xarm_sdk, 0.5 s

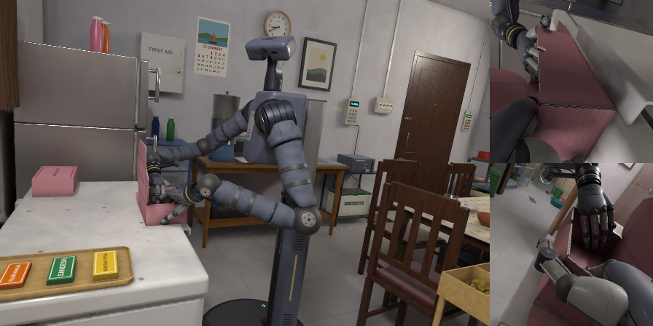R 444 -7 847, -16 29 -94, -17 93 31, 19, tips 89 73 73, 21 106 124, 3 109 125, -12 107 122, -31 103 102. L 411 203 870, 61 11 -78, -30 95 -10, 4, tips 14 -39 123, 21 -58 123, 4 -59 125, -12 -62 120, -27 -61 110. Base. Camera 313 1218 1281, -15 -97 -19, -99 13 10
right.set_servo_cartesian([443.8, -6.9, 847.2, 161.6, -6.0, -167.5])
right.set_gripper_position(171)
right.move_thumb(89.0, 73.3, 73.1)
right.move_index(21.0, 106.0, 124.1)
right.move_middle(2.5, 109.4, 125.3)
right.move_ring(-12.3, 106.7, 121.7)
right.move_little(-31.5, 103.3, 101.5)
left.set_servo_cartesian([411.1, 202.6, 869.6, -172.5, 37.8, -158.1])
left.set_gripper_position(36)
left.move_thumb(14.1, -39.1, 123.3)
left.move_index(20.8, -57.7, 122.8)
left.move_middle(3.9, -58.6, 125.0)
left.move_ring(-12.4, -61.9, 120.3)
left.move_little(-27.2, -61.4, 109.6)
base.move(0.0, 0.0, 0.0)

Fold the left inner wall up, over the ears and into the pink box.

right.set_servo_cartesian([442.4, -8.2, 838.8, 162.7, -7.9, -167.3])
right.set_gripper_position(148)
right.move_index(20.9, 106.2, 124.1)
right.move_middle(3.1, 102.7, 126.8)
right.move_ring(-12.2, 107.3, 121.7)
left.set_servo_cartesian([412.8, 204.3, 871.5, -171.6, 39.6, -157.5])
left.set_gripper_position(0)
left.move_thumb(19.1, -72.9, 105.5)
left.move_index(20.4, -46.8, 118.2)
left.move_middle(4.6, -46.5, 120.1)
left.move_ring(-12.0, -57.7, 119.6)
left.move_little(-27.7, -57.2, 108.8)
